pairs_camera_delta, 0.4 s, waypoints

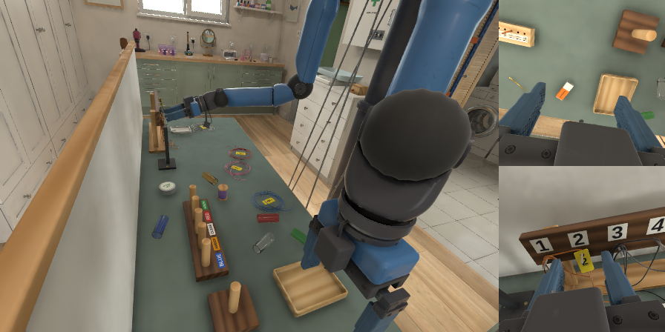R -322 -203 959, -92 35 -17, -34 -51 79, 52. L 110 165 315, -11 85 51, -36 -51 78, 94. Base. Camera 477, 11 -85 -51

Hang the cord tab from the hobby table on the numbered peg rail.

R: position x=+64 y=-18 z=-2 rotation rx=+4.0 ry=+12.1 rz=-15.3 grip=-4 | L: position x=+1 y=+0 z=+0 | base forward=+0 left=+0 turn_left=+0.0
